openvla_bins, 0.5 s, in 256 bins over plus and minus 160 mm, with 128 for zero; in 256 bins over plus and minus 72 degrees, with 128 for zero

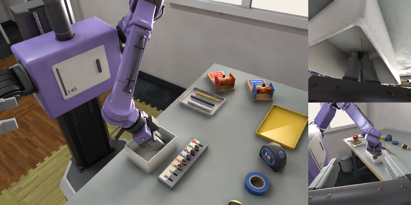R -363 27 650, 91 -22 35, 41 49 -76, 94. L 25 134 813, 59 57 57, -12 -64 76, 11. Camera 1452, -7 -76 -65

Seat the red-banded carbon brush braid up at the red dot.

128 128 128 128 128 128 255 126 92 99 125 126 129 19
